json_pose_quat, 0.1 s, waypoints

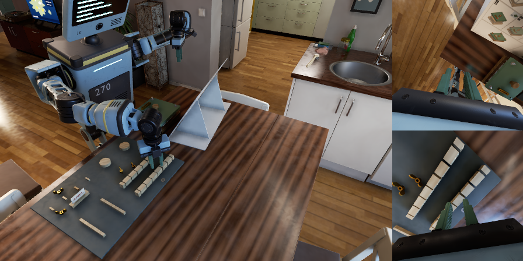R 622 -229 62, -1 1 -100, 53 85 0, 25. L 290 334 217, 1 -1 -100, 44 -90 1, 29. Base. Camera 1154 -691 780, -46 63 -63, 81 59 0
{"right": {"position": [0.622, -0.229, 0.062], "rotation": [0.005, -0.277, -0.961, -0.003], "gripper": 0.025}, "left": {"position": [0.290, 0.334, 0.217], "rotation": [0.005, 0.974, 0.227, 0.006], "gripper": 0.029}, "base": [0.000, 0.000, 0.000]}

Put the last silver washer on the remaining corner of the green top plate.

{"right": {"position": [0.646, -0.256, 0.052], "rotation": [0.002, -0.241, -0.971, -0.003]}, "left": {"position": [0.289, 0.334, 0.216]}}
